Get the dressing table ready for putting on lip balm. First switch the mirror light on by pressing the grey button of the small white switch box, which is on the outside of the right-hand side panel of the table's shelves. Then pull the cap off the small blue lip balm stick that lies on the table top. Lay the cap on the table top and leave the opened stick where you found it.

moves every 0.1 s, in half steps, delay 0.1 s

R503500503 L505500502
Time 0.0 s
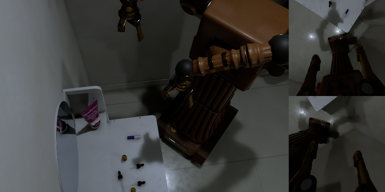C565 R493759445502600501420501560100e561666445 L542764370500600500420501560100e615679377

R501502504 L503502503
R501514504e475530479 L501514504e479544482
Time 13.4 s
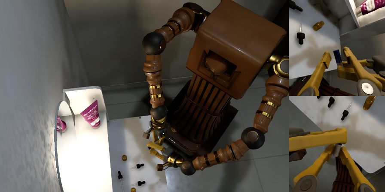C565 R527842345504592462448534578015e520734420 L517841339426543552477412541036e625786339

hold
L506498506500500500464
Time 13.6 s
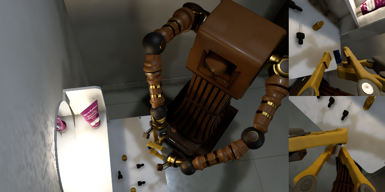C565 R527842345504592462448534578015e520734420 L517841340426543552477412541036e625786339

hold
hold
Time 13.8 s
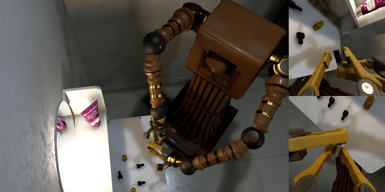C565 R527842345504592462448534578015e520734420 L517841340426543552477412541028e625786339

hold
hold
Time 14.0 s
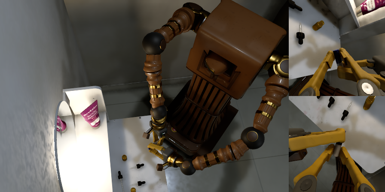C565 R527842345504592462448534578014e520734420 L517841340426543552477412541015e625786339

hold
R508498504 L504496505
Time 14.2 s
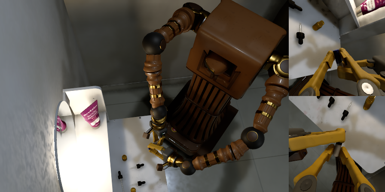C565 R527842345504592462448534578014e520734420 L517841340426543552477412541015e625786339

R511500507 L501494504
R519500510 L496494501
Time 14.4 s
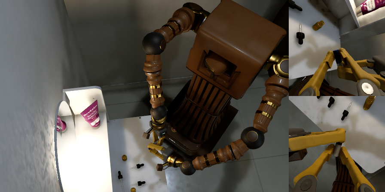C565 R527842345504592462448534578014e520734420 L517841340426543552477412541015e625786339

R527500516 L492494501
R532498518 L490492502500502500500
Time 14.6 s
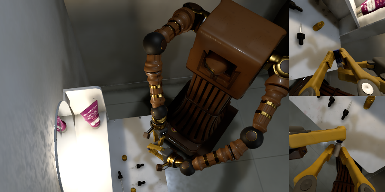C565 R528843345504592462448535578014e521734419 L516841339426543552477412541015e624786340

R533500520 L491492503
R530500517 L495492504
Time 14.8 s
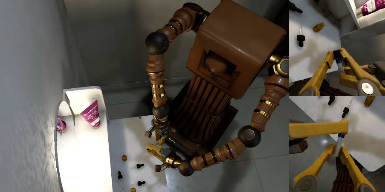C565 R530842347503592462449534579014e523732419 L515841338427543552477412541015e622787341

R522500513
hold
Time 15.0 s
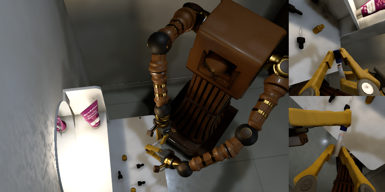C565 R531843348503592462448534578014e526730418 L513841338427543552477412541015e619787343

hold
hold
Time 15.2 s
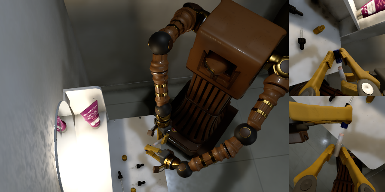C565 R532843348504592462448534578014e527730417 L513841337427543552477412541015e618787343

L510494516
hold
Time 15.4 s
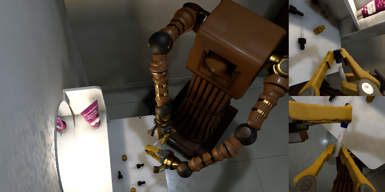C565 R532843348504592462448534578014e527730417 L513841337426543552477412541015e618787343

hold
hold
R500500511500502500500 L515494512496502499500
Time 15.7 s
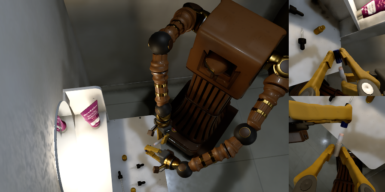C565 R532843348504592462448534578014e527730417 L513841337426543552477412541015e618787344

R490504520503504501500 L520498503490504497500
R476510528507510502500 L526504495478508491500
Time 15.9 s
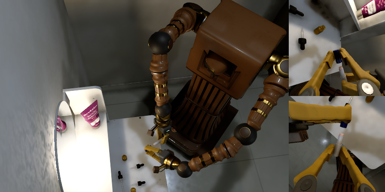C565 R532843348503592462449534579014e527730418 L513841337427544552477412542015e618787343

R465516534510514505500 L529514492467512486500
R457520533513518506500 L530522494460514483500
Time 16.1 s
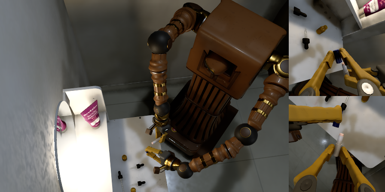C565 R529843350502593464451532581014e526730418 L514842335428548551476415547015e618786343

R453524530515520505500 L528530496455514480500
R452528526515522505500e466556495 L526534497453514481500
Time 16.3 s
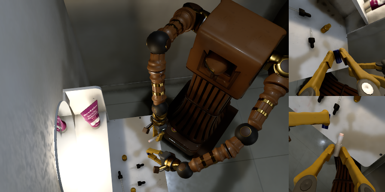C565 R525845353499594467454529584014e525730418 L516844333433557547474422557015e618784342

R451530524515522505500 L523538500453514481500
R452532521515520507500 L520540501455514480500
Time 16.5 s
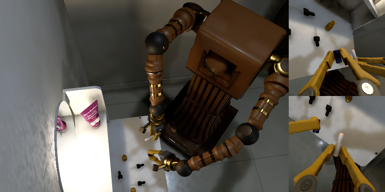C565 R521847354496596471459525588014e523732419 L517847332437566542472431567015e617781342

R454534521515520507500 L519540500453514481500
R454536519515520507500 L516540503452514479500
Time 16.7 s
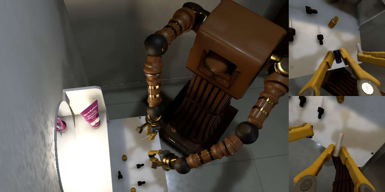C565 R517850356493597476464520591014e522734418 L518851331442573536472441576015e616778342

R456538518513522506500 L513538502452514479500
R457540516513522506500 L514538503453514481500
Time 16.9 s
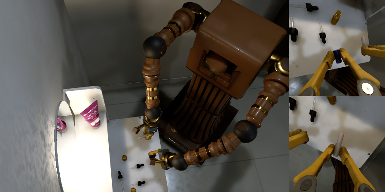C565 R513853357490598481469516594014e521737417 L519855331448580528472453584015e614776343

R459542515513522506500 L511538502453514481500
R462544514515520507500 L512538504453514481500
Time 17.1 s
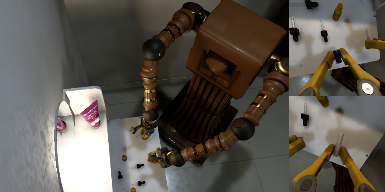C565 R509857358488598485475512596014e520741417 L519858331453586520473465590015e611774345

R466546512515520507500 L510536503453514481500
R474544511513518506500 L508532504458512483500
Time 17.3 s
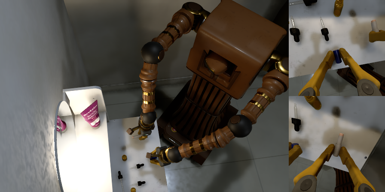C565 R506860359486598490480507598014e519745416 L520862331458590511475477594015e608772347

R482542509510516505500 L508528504463510486500
R490534508508512504500 L508522505473508489500
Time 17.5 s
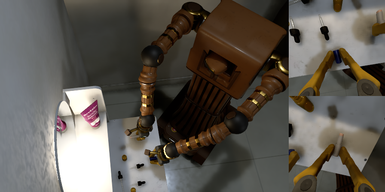C565 R504864360484599494485503599014e519750415 L520865330463593502478489597015e604771351

R496526506 L507514508
R499518504 L506508506490502497500
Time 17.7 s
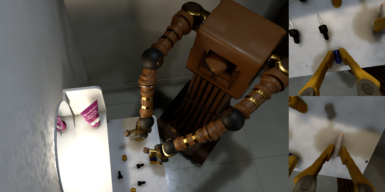C565 R503867360484599497488501599014e520754414 L520867330466594495480497598015e601771354

R501512504501502502500 L507506508
hold
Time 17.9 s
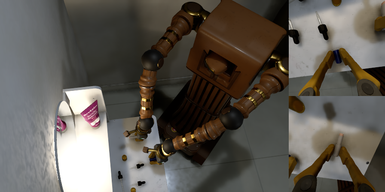C565 R502869360483599498489500599014e520756414 L520868330466594494480499598015e600771355

R503502501499500503524 L507502508498500501523
hold
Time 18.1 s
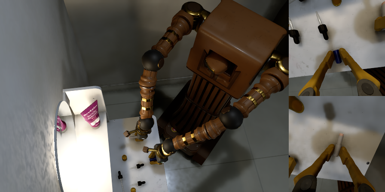C565 R502869360483599498490500599015e520756413 L520868330466594493480500598016e600771355

hold
hold
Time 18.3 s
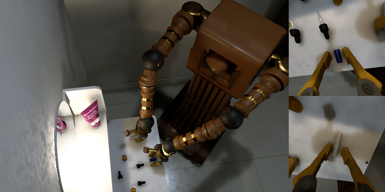C565 R502868361482598498490500599036e520756414 L521868329466594492480501598037e600771355

R504502499500500500500 L505500513
R504486501e503522497 L507482512e503526501
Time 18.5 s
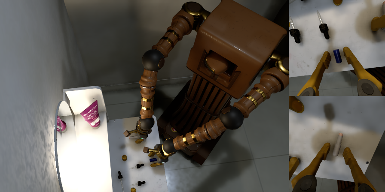C565 R502868360482598498490500599039e520756413 L521868329466594493480500598037e600771355

R509462501500500500522 L510460511500502500523e508500493
R520426503 L523424504e518458479
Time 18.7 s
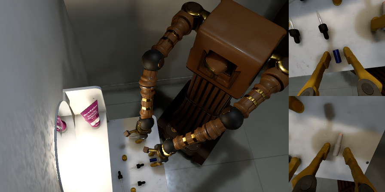C565 R502868360483598498490500599039e520756413 L521868330466594493480500598038e600771355

R536396506 L537392497
R550382509 L554380495
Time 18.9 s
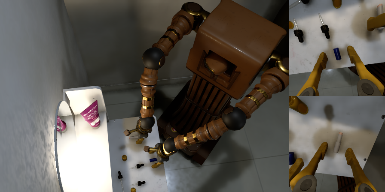C565 R503863360483598498490500599060e521752413 L522862330466594493480500598060e601766353

R559382511 L561380493500500500500
R557398511 L559396493e550434467
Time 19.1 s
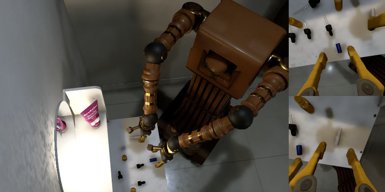C565 R507853361482598498490500599061e522743415 L526853329466594493480501598060e604756351

R550420509 L551418494
R534450507500500500500 L533448499
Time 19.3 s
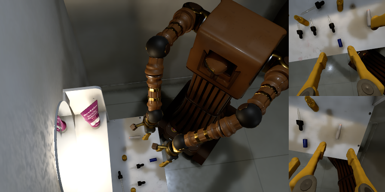C565 R511845361482598498490500599061e524735416 L531845328466594493480500598060e608746349

L520472501
hold
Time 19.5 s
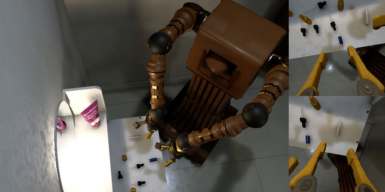C565 R514841362482598498490500599061e526731417 L533841327466594493480500598060e612741347

hold
hold
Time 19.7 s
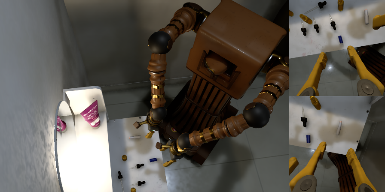C565 R514841362482598498490500599061e526730418 L534840327466594493480500598060e613740347

hold
hold
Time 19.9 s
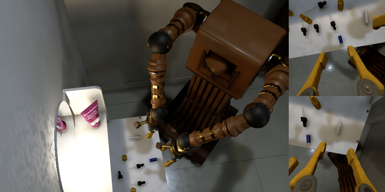C565 R514841362482598498490500599061e526730418 L534840327466594493480500598060e613740347

hold
hold
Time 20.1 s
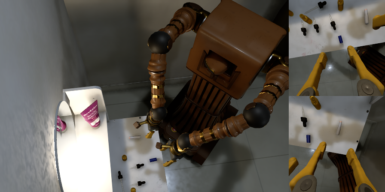C565 R514841362483598498490500599061e526730418 L534840327466594493480500598060e613740347

hold
hold
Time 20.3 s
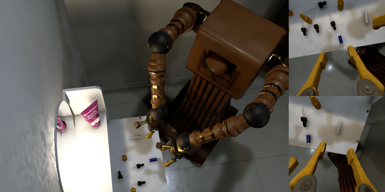C565 R514841362483598498490500599061e526730418 L534840327466594493480500598060e613740347

hold
hold
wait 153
done
